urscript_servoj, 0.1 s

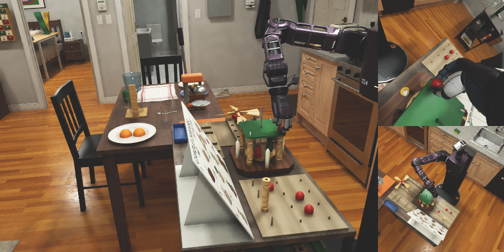R joints 104 31 -116 112 102 -48 -21, 410 -23 166, 4 -27 -96, -8 96 -27, 18, tips 14 23 104, 20 54 105, 5 54 105, -8 35 47, -18 35 43. Torso joints 755. Base. Camera 800 914 617, -6 -91 -40, -99 9 -5
servoj([1.8075, 0.5355, -2.0275, 1.9543, 1.7718, -0.8323, -0.3709])
rq_move(197)
set_thumb([0.014, 0.023, 0.104])
set_index([0.020, 0.054, 0.105])
set_middle([0.005, 0.054, 0.105])
set_ring([-0.008, 0.035, 0.047])
set_little([-0.018, 0.035, 0.043])
set_torso([0.755])
set_base([0.000, 0.000, 0.0000])

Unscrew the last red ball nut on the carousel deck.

servoj([1.7116, 0.4983, -1.9118, 1.8331, 1.9549, -1.0582, -1.0242])
rq_move(244)
set_thumb([0.014, 0.034, 0.101])
set_index([0.019, 0.051, 0.104])
set_middle([0.005, 0.049, 0.103])
set_little([-0.018, 0.034, 0.043])
